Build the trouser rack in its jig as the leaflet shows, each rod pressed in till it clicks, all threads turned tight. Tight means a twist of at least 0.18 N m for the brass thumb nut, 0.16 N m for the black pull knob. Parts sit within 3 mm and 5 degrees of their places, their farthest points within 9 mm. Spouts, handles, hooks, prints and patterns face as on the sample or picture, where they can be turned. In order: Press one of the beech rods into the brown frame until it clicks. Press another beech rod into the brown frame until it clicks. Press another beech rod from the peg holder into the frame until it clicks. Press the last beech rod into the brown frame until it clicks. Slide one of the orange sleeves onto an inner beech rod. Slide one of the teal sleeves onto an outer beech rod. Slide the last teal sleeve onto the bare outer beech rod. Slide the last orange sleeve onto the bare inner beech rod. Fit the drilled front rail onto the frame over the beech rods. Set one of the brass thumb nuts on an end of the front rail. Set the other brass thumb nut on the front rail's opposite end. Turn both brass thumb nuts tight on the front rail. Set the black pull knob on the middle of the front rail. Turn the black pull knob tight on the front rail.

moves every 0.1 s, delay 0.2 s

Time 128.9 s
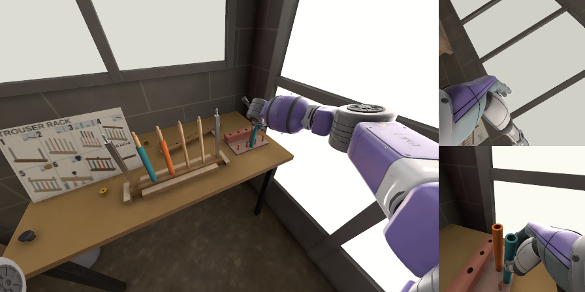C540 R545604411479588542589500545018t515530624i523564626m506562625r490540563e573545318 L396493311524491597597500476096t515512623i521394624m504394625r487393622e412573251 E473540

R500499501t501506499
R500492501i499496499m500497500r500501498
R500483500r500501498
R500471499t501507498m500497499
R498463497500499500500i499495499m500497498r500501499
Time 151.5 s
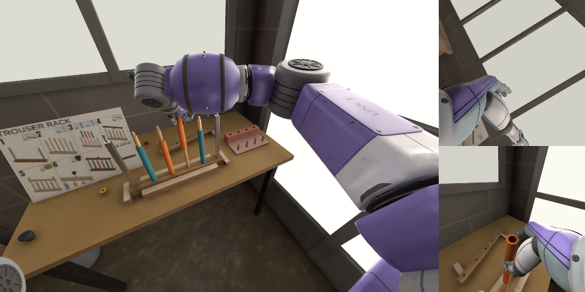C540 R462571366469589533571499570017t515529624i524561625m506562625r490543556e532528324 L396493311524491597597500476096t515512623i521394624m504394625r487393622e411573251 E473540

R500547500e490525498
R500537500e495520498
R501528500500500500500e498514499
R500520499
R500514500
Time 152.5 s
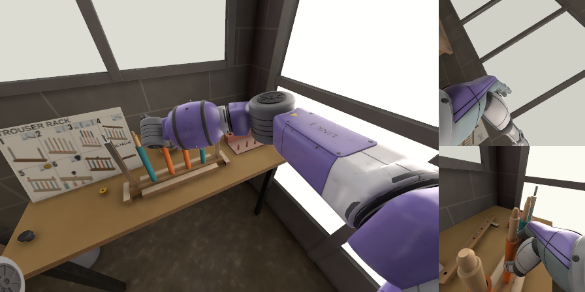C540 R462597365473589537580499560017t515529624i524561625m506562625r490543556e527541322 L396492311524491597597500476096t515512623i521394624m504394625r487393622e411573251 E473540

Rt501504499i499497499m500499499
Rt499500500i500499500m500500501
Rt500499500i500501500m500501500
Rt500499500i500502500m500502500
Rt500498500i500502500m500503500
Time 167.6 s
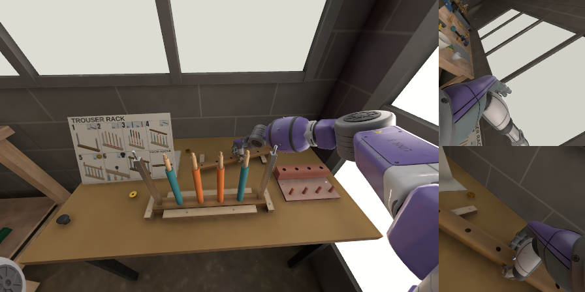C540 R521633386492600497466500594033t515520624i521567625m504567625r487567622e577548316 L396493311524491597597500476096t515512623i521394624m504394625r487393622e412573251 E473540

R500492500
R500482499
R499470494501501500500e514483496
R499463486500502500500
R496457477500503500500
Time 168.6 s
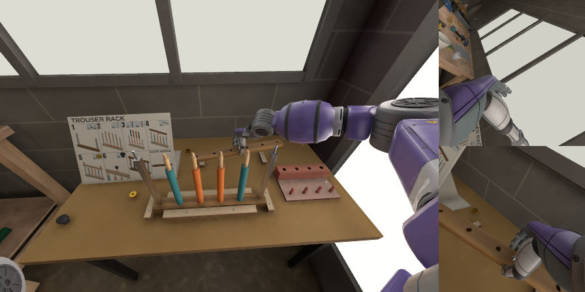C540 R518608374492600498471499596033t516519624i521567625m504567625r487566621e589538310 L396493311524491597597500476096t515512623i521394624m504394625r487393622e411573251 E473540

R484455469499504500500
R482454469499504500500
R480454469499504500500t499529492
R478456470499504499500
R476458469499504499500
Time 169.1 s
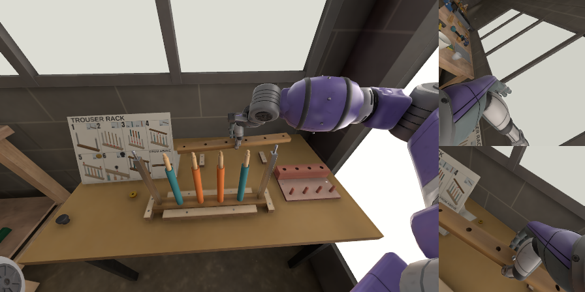C540 R510581356491600499480499598033t516519624i521567625m504567625r487566622e591529309 L396492311524491597597500476096t515512623i521394624m504394625r487393622e411573251 E473540

R475458467499504500500e478479513
R475462465499504500500e474477512
R474464464500504500500e469476513
R474471464500503499500e466476512
R475477466500503500500e467478510
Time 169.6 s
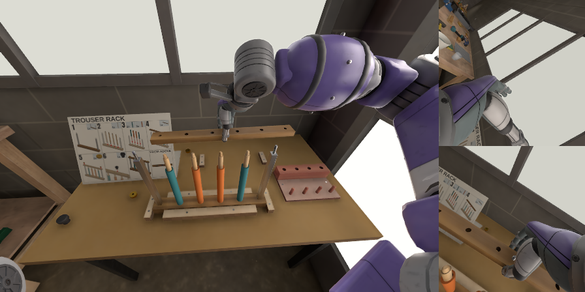C540 R499563341491600499486500599033t515519624i521567625m504567625r487566622e583522313 L396493311524491597597500476096t515512623i521394624m504394625r487393622e411573251 E473540

R481493473e473486507
R487504481499502500500e481495506
R494512491
R497514496
R499509499
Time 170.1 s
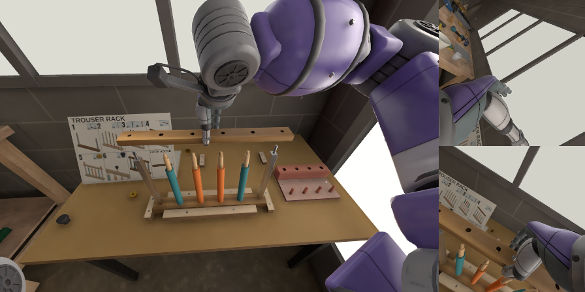C540 R489556325492600499492500600033t515519624i521567625m504567625r487566622e568514319 L396493311524491597597500476096t515512623i521394624m504394625r487393622e412573251 E473540

hold
hold
hold
Rt499529492i500485496r501495499
hold
hold
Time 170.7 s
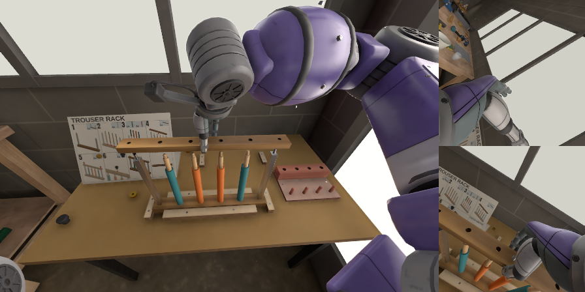C540 R488559325492600499492500600033t515519624i521567625m504567625r487566622e568515319 L396493311524491597597500476096t515512623i521394624m504394625r487393622e411573251 E473540

R500502501500499500500
R500504502
R500504502499499500500
R500503501
R501502500
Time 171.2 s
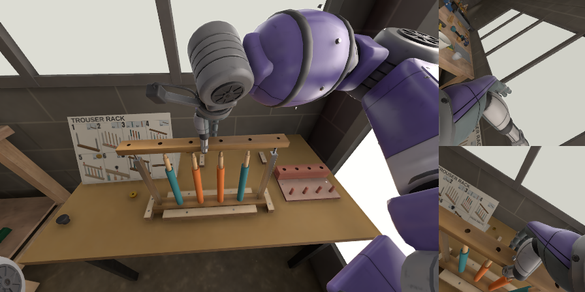C540 R488560325492600499491500600033t514519624i521567625m504567625r487567622e568516319 L396493311524491597597500476096t515512623i521394624m504394625r487393622e411573251 E473540

R501502499
R500502500
R499502500
R500503500
R500504500
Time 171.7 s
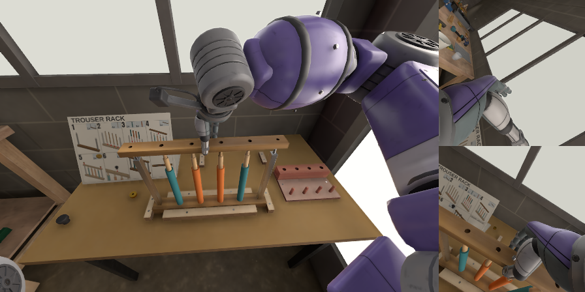C540 R488561326491600498491501600033t514519624i521567625m504567625r487567622e568516319 L396493311524491597597500476096t515512623i521394624m504394625r487393622e411573251 E473540

hold
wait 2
R500501499501501500500
R500499499501502500500
R500498500501502500500
hold
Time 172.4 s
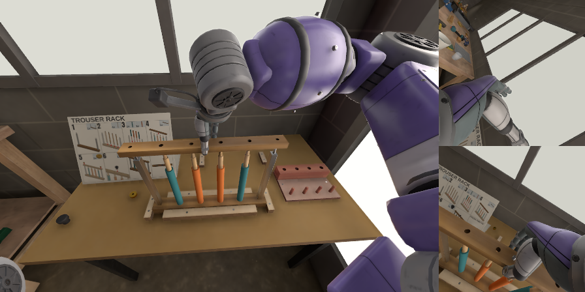C540 R488561325491600499492500600033t514519624i521567625m504567625r487567622e568517319 L396493311524491597597500476096t515512623i521394624m504394625r487393622e411573251 E473540

hold
hold
R500500500
R500501500
R500502500
R500502500
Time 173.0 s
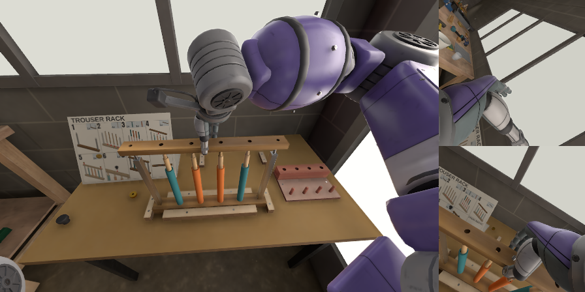C540 R488561326491600500493500600033t514519624i521567625m504567625r487567622e568516319 L396493311524491597597500476096t515512623i521394624m504394625r487393622e411573251 E473540

R500503500
R500503500t501529492
hold
hold
hold
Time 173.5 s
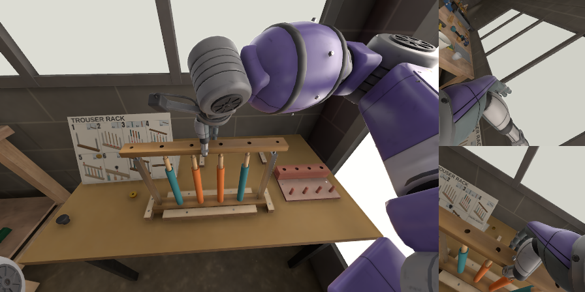C540 R488563326491600500493500600033t514519624i521567625m504567625r487567622e568517319 L396493311524491597597500476096t515512623i521394624m504394625r487393622e411573251 E473540

R500500500
R500501500
R500502499
R500503499500499500500
R500503500
R501503500500500500500
R500502500500502500500
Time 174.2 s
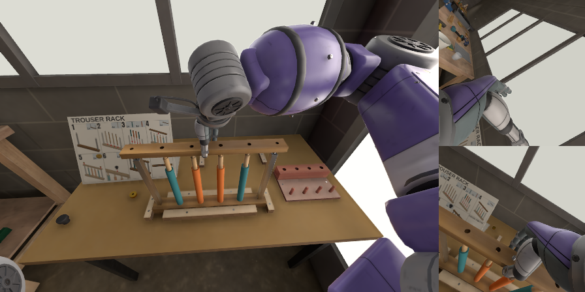C540 R488564325491600500492500600033t514519624i521567625m504567625r487567622e568518320 L396493311524491597597500476096t515512623i521394624m504394625r487393622e411573251 E473540

R500503500500503500500
R500503500
R500503500500499500500
R500502500500498500500
R500502500500497500500t502529492r500494498
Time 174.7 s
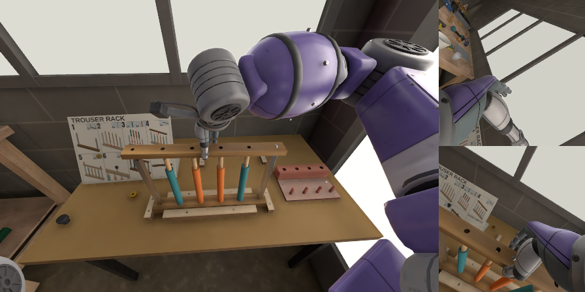C540 R488566325491600500495500600033t514519624i521566625m504567625r487567622e567519320 L396493311524491597597500476096t515512623i521394624m504394625r487393622e411573251 E473540

R500502500
R500502500500501500500
R500502500500503500500
R500502500500503500500
R500503500e499498500
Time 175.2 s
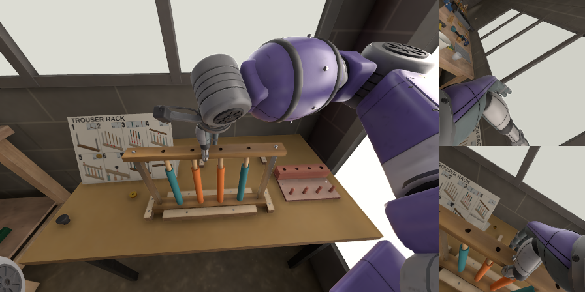C540 R488567325491600500492499600033t515519624i521567625m504567625r487566622e568520320 L396493311524491597597500476096t515512623i521394624m504394625r487393622e411573251 E473540

R500503500500500500500
R500502500500498500500
R500502500500497500500
R500502500
R500503500500501500500
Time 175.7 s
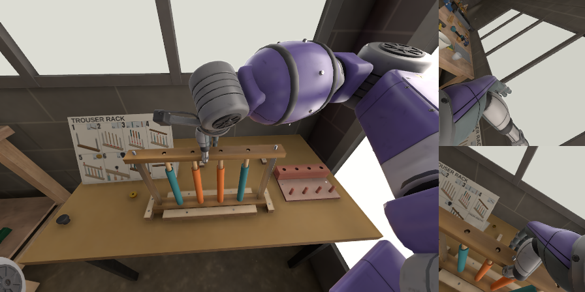C540 R488569326491600500493499600033t515519624i521567625m504567625r487567622e568520320 L396493311524491597597500476096t515512623i521394624m504394625r487393622e412573251 E473540

hold
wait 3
R500500500
hold
hold
R500500500
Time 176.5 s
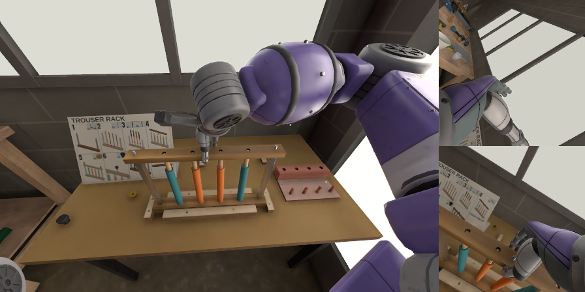C540 R488569326491600500493499600033t515519624i521567625m504567625r487567622e568520320 L396493311524491597597500476096t515512623i521394624m504394625r487393622e412573251 E473540

R500499500
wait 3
R500501500t501521495i500489497m500494498r501496499
R500502500t500506499i500497499m500498499r500499500
R500503500t500499500i500501500m500501500r500501500
Rt500499500i500501500m500502500r500502500
Rt500499500i500502500m500502500r500502500
Rt500498500i500503500m500503500r500503500
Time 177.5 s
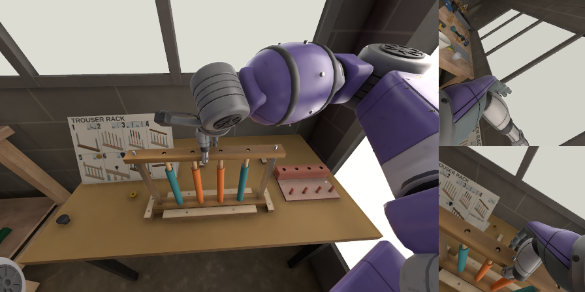C540 R488569326491600500493499600036t515517624i521568625m504568625r487567622e568520320 L396493311524491597597500476096t515512623i521394624m504394625r487393622e411573251 E473540

Rt500495500i500508500m500508500r500508500
Rt500491500i500512500m500513500r500513500
Rt500494500i500511500m500511500r500512500
Rt500498500m500507500
Ri500503500
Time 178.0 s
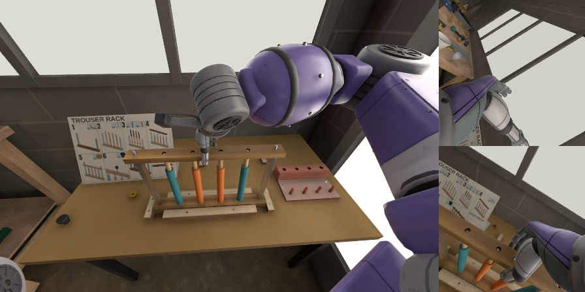C540 R488569326491600500493499600054t515510624i521578625m504579625r487579622e568520320 L396493311524491597597500476096t515512623i521394624m504394625r487393622e412573251 E473540

hold
Rt500501500
hold
R500499500
R500495500
R500491500
R500487500
R500484500
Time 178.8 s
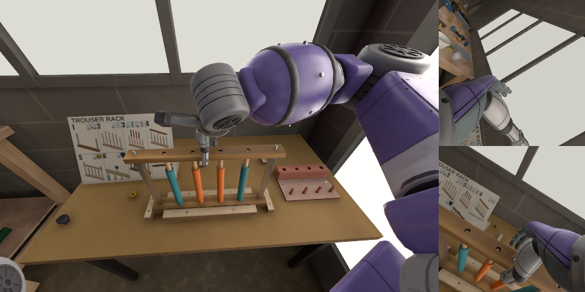C540 R488568326491600500493499600058t515510624i521583625m504583625r487583622e568520320 L396493311524491597597500476096t515512623i521394624m504394625r487393622e412573251 E473540

R500479500
R500478500
R500480500
R500486500
R500492500
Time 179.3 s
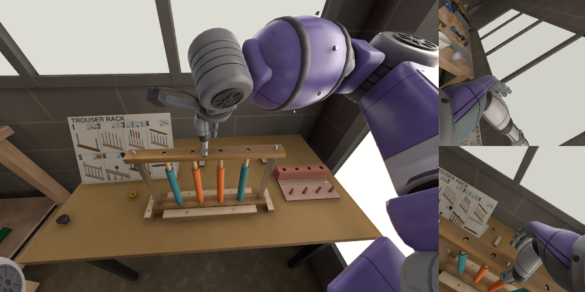C540 R488558326491600500493499600058t515510624i521583625m504583625r487583622e568515319 L396493311524491597597500476096t515512623i521394624m504394625r487393622e412573251 E473540

hold
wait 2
Rt500499500i500502500
Rt500494501i500508501m500504500r500492498
Rt500486501i501512501m501512501r501472486
Rt500481499i502518499m502518500r502461467
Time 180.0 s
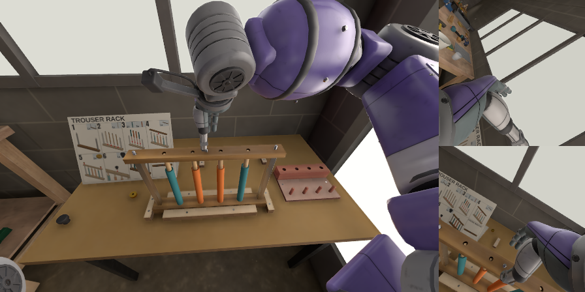C540 R488556326491600500493499600059t515510624i521584625m504584625r487583622e568514319 L396493311524491597597500476096t515512623i521394624m504394625r487393622e412573251 E473540

Rt500484498i502512499m502518500r503468454
Ri501509498m501511499r502485463
hold
Rr500499493
Rr500501496
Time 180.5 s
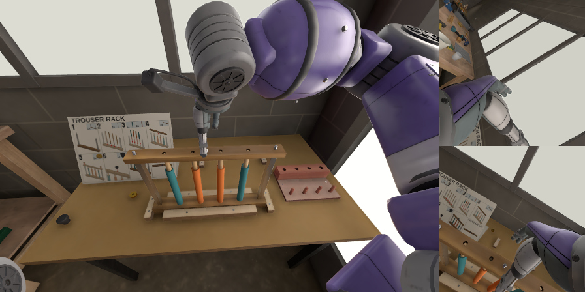C540 R488556325491600500493499600096t515488623i524604625m506605626r490540575e568514319 L396493311524491597597500476096t515512623i521394624m504394625r487393622e412573251 E473540

B504499500
B514498500
B529495501
B543493501
B554491502
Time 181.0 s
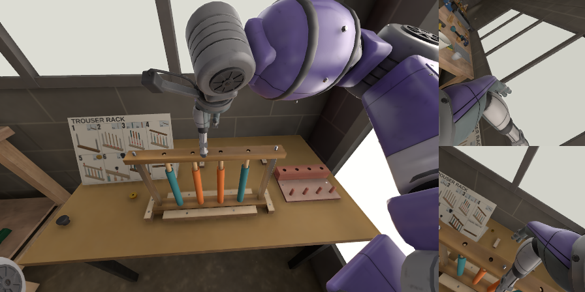C540 R488555326491600500493499600096t515487623i523604625m506606625r490540567e567515320 L396493311524491597597500476096t515512623i521394624m504394625r487393622e411573252 E473540

B560490502
B563489502
B560489501
B555490501
B546492501
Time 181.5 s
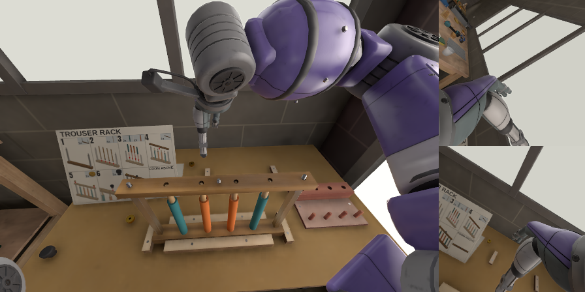C540 R488556325491600500493499600096t515488623i523604625m506606625r490540566e567514322 L396493311524491597597500476096t515512623i521394624m504394625r487393622e411573254 E473540

B534495501
B519497501
hold
hold
hold
